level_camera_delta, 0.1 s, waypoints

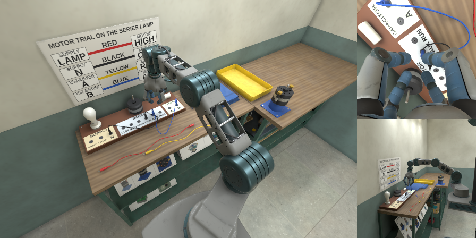R -120 599 685, -7 99 11, -75 2 -67, 33, tips 0 -26 157, 26 0 157, 0 26 157, -26 0 157. Base. Camera 749, 0 74 67, 100 0 0

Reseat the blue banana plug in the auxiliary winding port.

R480533490504445494499t500500500i500500500m500500500r500500500 B500500500
